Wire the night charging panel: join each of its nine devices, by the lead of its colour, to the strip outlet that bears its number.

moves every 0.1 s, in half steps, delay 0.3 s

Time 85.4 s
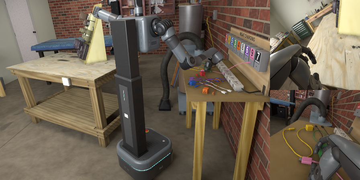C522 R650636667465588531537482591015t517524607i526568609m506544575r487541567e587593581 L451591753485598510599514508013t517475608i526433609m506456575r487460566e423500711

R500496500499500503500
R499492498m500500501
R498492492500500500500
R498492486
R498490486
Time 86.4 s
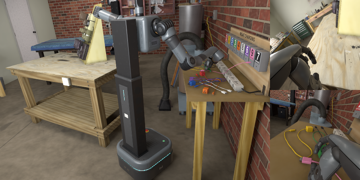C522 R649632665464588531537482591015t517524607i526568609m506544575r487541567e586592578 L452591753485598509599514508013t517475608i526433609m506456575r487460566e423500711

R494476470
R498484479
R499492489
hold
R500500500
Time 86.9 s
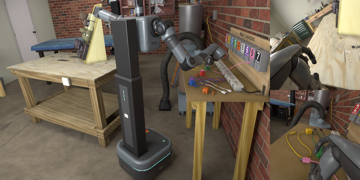C522 R649625658465588531537482591015t517524607i526568609m506544575r487541567e585592573 L452591753485598509599514508013t517475608i526433609m506456575r487460566e423500711

hold
hold
R503504496494502496500
R506512495486506494500
R508518494477510489500
R509522491473510486500
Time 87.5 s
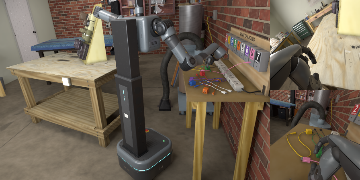C522 R649625658464588531537483591015t517524607i526568609m506544575r487541567e585591572 L452591753485598509599514508013t517475608i526433609m506456575r487460566e423500711

R509522491472510484500
R507524492475510485500
R505524496484506490500
R504524498492502497500
R502524499
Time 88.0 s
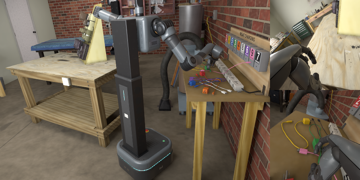C522 R651630655476596515543497590015t517524607i526568609m506544575r487541567e585591570 L452591753485598509599514508013t517475608i526433609m506456575r487460566e423500711

R501522502
R499514507
R502504513
R503500516
R505500520
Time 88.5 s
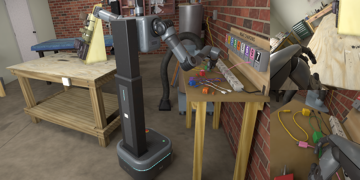C522 R652636654480598507546503589015t517524607i526568609m506544575r487541567e585591571 L452591753485598509599514508013t517475608i526433609m506456575r487460566e423500711

R505500520
R503500521
R503500521
R504498518
R501498506
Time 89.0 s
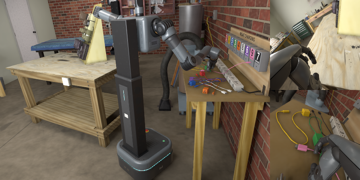C522 R653637659480598507545503589015t517524607i526568609m506544575r487541567e586591575 L452591753485598509599514508013t517475608i526433609m506456575r487460566e423500711

R498494496
R495488489501500506500
R493482490502498513500
R492476497504496522500
R491470509506494530500
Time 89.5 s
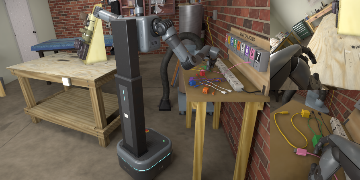C522 R654636662480598507545503589015t517524607i526568609m506544575r487541567e588591577 L452591753485598509599514508013t517475608i526433609m506456575r487460566e423500711

R492472511505494529500
R493480508503494521500
R497490504
R498494501502500504500
hold
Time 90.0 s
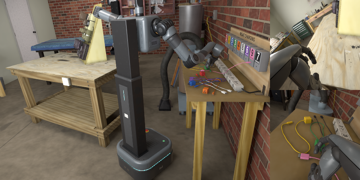C522 R651630662460591510541508591015t517524607i526568609m506544575r487541567e592589579 L452591753485598509599514508013t517475608i526433609m506456575r487460566e423500711

R500500500
R502502499
R500508496
R499516489499500498500
R497524484
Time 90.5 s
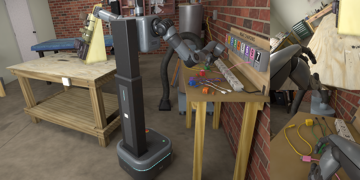C522 R650628663456589510539509592015t517524607i526568609m506544575r487541567e593588580 L452591753485598509599514508013t517475608i526433609m506456575r487460566e423500711

R498528483498500496500
R499526489
R499524498
R500520504
R504514509
